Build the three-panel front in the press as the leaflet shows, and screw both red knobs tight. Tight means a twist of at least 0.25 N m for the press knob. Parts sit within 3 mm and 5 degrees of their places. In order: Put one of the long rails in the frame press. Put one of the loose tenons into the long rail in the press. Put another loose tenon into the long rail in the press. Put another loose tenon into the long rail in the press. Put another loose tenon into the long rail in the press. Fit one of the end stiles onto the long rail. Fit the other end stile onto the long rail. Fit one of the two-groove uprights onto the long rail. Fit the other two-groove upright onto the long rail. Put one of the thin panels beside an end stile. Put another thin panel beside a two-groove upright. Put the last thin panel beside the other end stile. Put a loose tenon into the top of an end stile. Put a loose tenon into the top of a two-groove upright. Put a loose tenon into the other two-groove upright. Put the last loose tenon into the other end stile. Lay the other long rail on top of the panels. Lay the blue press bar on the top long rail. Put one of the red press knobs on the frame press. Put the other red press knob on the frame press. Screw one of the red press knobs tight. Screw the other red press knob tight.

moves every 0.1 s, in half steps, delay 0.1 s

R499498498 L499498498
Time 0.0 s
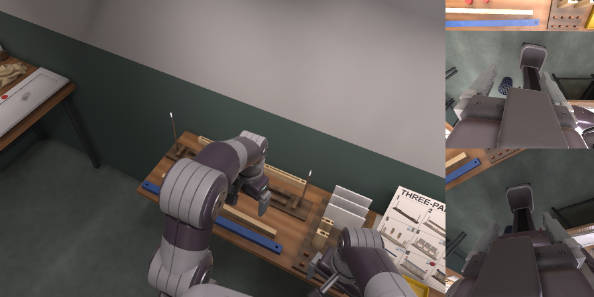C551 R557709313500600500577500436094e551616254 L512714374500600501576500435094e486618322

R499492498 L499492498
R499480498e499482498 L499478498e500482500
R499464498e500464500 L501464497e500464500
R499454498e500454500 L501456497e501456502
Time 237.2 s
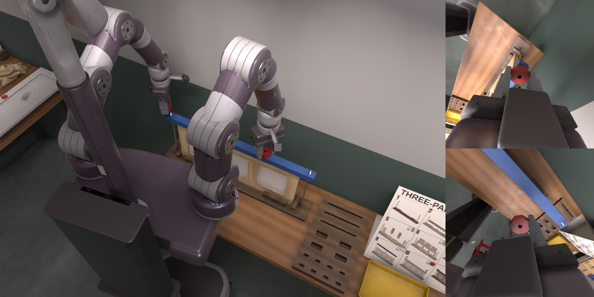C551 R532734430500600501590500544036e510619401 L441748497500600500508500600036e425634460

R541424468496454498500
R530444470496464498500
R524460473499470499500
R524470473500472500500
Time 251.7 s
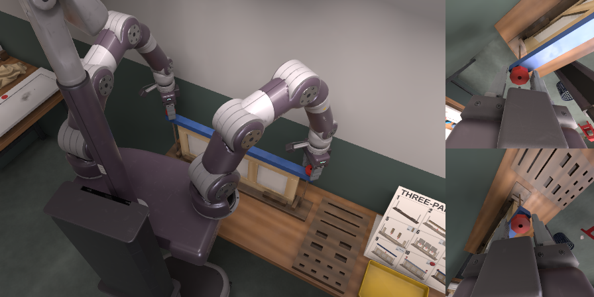C551 R570756425501600500536500407050e538638405 L445754498501600500536500407051e428639462

R499498499499390499500 L499498499499390501500
R499500499499390499500 L499500499500390500500
R497498500499392499500 L497500497500392500500
R496498498499392499500 L496498498500392500500
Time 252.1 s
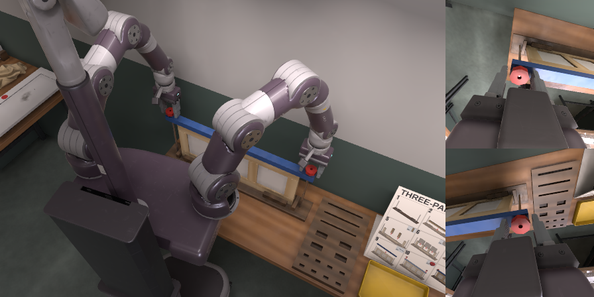C551 R570756425500600500592500461050e539638405 L445754498501600500592500461051e428639462

R497498497500392500500 L496498498500392500500
R497498497499392501500 L499498499500392500500
R499496499499390499500 L499498499499390501500
R497498500499392499500 L499498499499392501500
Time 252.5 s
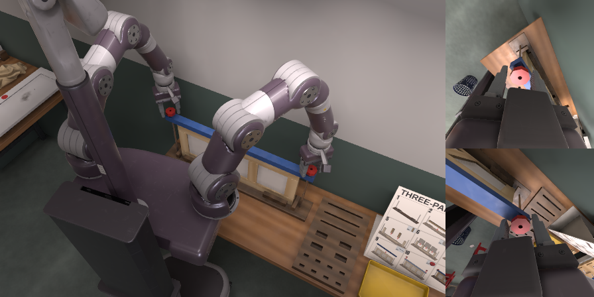C551 R570756425500600500592500539050e539638405 L445754498501600500592499539051e428639462

R497498500500392500500 L497500500500392500500
R499498499500392500500 L497500500501392501500
R499498499500398500500 L497498497501398501500
R497498497499434499500 L497498497500434500500
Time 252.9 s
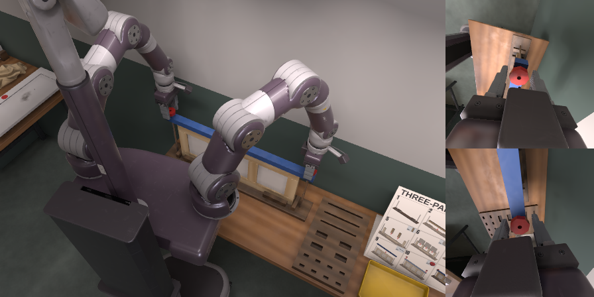C551 R570756425500600500536500593050e539638405 L445754498500600500536500593051e428639462

hold
hold
R497498500500500500460 L499498499500500500460
R499498499500500500460 L499498499500500500460
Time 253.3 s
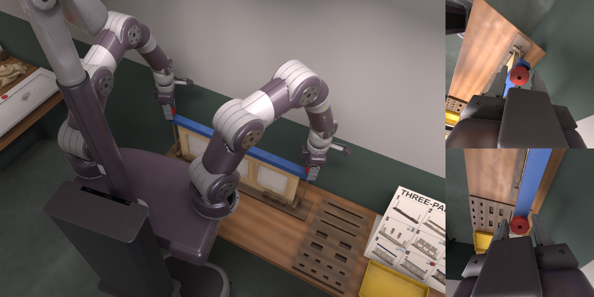C551 R570756425500600499508501600050e539638405 L445754498500600500508500600051e428639462

R500498500501500499462 L499498499500502500460
hold
hold
hold
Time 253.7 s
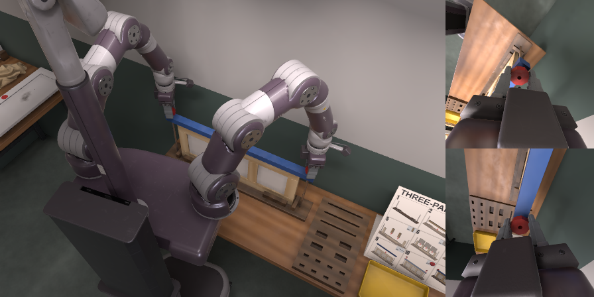C551 R570756425500600499507501600037e539638405 L445754498500600500508500600037e428639462

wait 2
R500498500503546500500 L499498499501544499500
R500498500503590500500 L499498499501588499500
R500498500501608499500 L499498499501608499500
R499498499501610499500 L499498499501608499500
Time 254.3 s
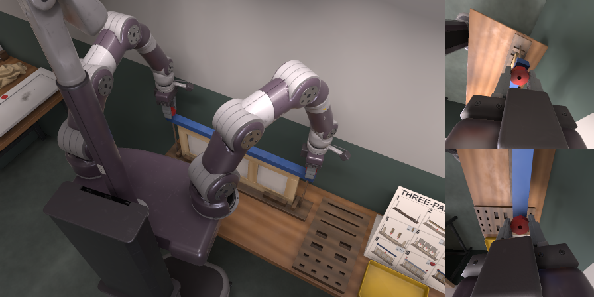C551 R570756425500600500538500592037e539638405 L445754498500600500538500592037e428639462

R499498499501610499500 L499498499500608497500
R499498499500608500500 L499498499499608499500
R497498497500608500500 L497498497500608497500
R497498497501610499500 L497498497500610497500
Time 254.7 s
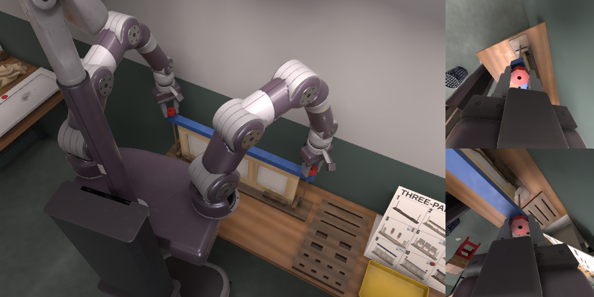C551 R570756426500600500593500537037e539638405 L445754498500600500593500537037e428639462

R497498497503610500500 L497498497500610500500
R495498497501610501500 L497498497500610500500
R495498497501608501500 L497498497499608499500
R495498497501608501500 L496498498499608499500
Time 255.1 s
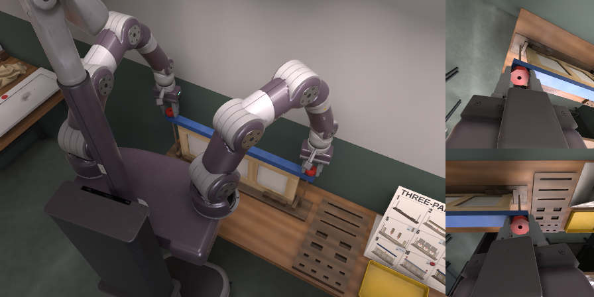C551 R570756426501600500591499458036e539638405 L445754498500600500591500458037e428639462

R493498498501608501500 L496498498500608497500
R493498498501608501500 L496498498499608499500
R493498498501608501500 L496498498499610499500
R493498498501608501500 L496500498499610499500
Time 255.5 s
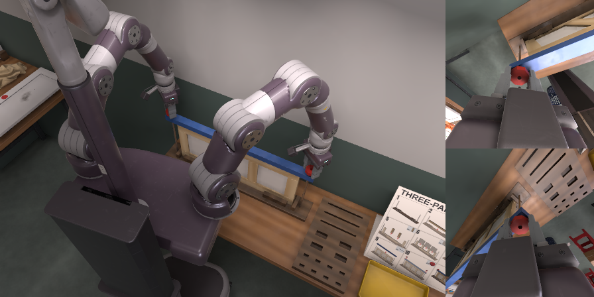C551 R570756425501600500533499406036e539638405 L445754498500600500533500406037e428639462

R494498500501610501500 L496500498500610500500
R493498501503610500500 L496500498500608500500
R493498501503608500500 L496500498499608499500
R493498501503600500514 L496500498499602499515
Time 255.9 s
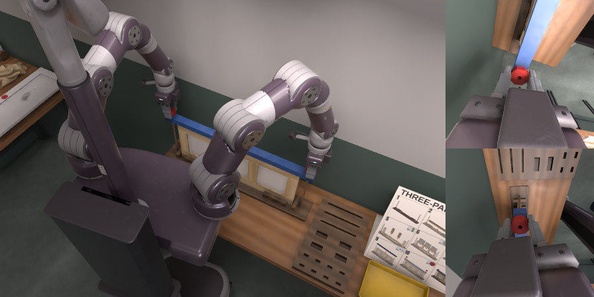C551 R570756425500600499455500411036e539638405 L445754498500600500455500411037e428639462

R493498501503564500500 L497500500500564500514
R496498501501524499500 L497498500501524499500
hold
R499498499500492500500 L499498499500492500500
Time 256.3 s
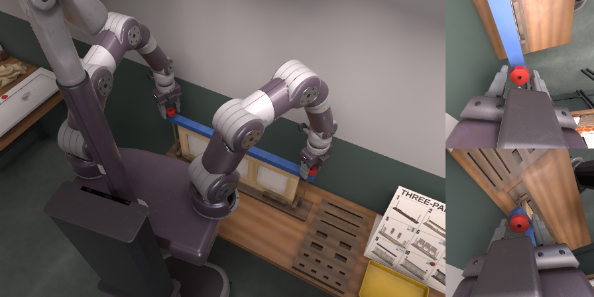C551 R570756425500600500418500442050e539638405 L445754498500600500418500442051e428639462

R499498499500454500500 L499498499500454500500
R499498499500414500500 L499498499500414500500
R499498499500396500500 L496498498500396500500
R499496499500392500500 L496498498499392501500
